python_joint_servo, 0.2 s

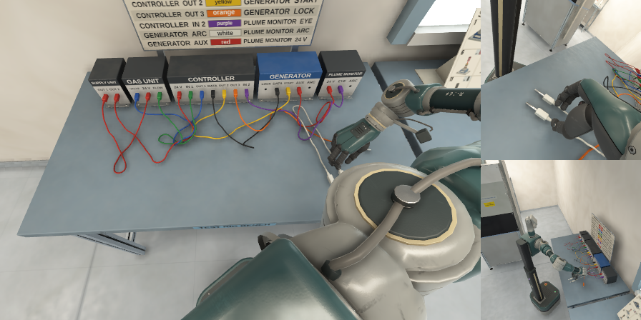R joints 74 109 -117 90 -41 67 62, 174 -489 849, -11 8 -99, 29 96 4, 24, tips 15 27 124, 23 66 125, 6 66 125, -10 40 66, -21 39 60. Torso joints 735. Base. Head -37 60. Camera 103 -47 1439, 39 -30 -87, -61 -79 0
arm.servo_j([1.293, 1.903, -2.049, 1.573, -0.713, 1.165, 1.087])
arm.gripper.move(0.024)
arm.move_thumb(0.015, 0.027, 0.124)
arm.move_index(0.023, 0.066, 0.125)
arm.move_middle(0.006, 0.066, 0.125)
arm.move_ring(-0.010, 0.040, 0.066)
arm.move_little(-0.021, 0.039, 0.060)
torso.move(0.735)
base.move(0.000, 0.000, 0.000)
head.move(-0.653, 1.052)

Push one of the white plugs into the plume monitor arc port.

arm.servo_j([1.291, 1.916, -2.052, 1.578, -0.703, 1.154, 1.093])
arm.gripper.move(0.023)
arm.move_index(0.023, 0.067, 0.125)
arm.move_middle(0.006, 0.067, 0.125)
arm.move_little(-0.021, 0.040, 0.059)
head.move(-0.652, 1.051)
